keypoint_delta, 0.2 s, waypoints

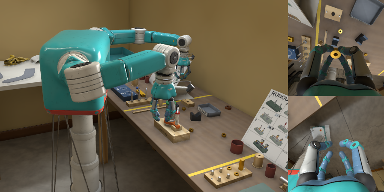R 75 449 924, 0 100 1, -73 1 -68, 28, tips 0 -21 123, 21 0 123, 0 21 123, -21 0 123. L 239 558 1684, 0 100 1, 100 0 -6, 20, tips 0 16 123, 17 0 123, 0 -18 123, -17 0 122. Base. Camera 771, 1 38 93, 100 -3 0

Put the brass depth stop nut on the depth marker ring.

R501500500499500500499500500t500501500i500500500m500500500r500500500 L499499490485499501515499499t500484491i479499489m500523486r521499488 B503500496
